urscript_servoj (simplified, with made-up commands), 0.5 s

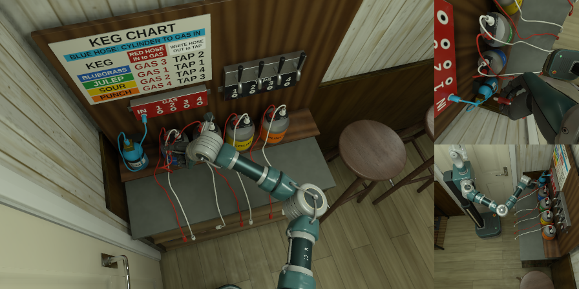R joints 72 40 -63 89 -103 73 -15, 669 -69 1131, 54 76 -36, -10 -37 -92, 9, tips 15 31 124, 24 56 125, 6 54 125, -10 43 56, -22 42 51. Torso joints 793. Base. Camera 227 -66 2057, 39 -16 -91, -37 -93 0
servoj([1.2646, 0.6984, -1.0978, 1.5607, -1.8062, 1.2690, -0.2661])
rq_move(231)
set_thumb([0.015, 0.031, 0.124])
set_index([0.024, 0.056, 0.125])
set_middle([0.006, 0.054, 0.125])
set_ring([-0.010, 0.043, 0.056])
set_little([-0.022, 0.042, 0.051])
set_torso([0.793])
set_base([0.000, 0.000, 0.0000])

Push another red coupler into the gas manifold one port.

servoj([1.3546, 0.4613, -1.1143, 1.0260, -1.8005, 1.2270, -0.5805])
rq_move(255)
set_thumb([0.016, 0.048, 0.119])
set_index([0.022, 0.048, 0.122])
set_middle([0.005, 0.045, 0.121])
set_ring([-0.010, 0.043, 0.055])
set_base([0.000, 0.000, -0.0001])
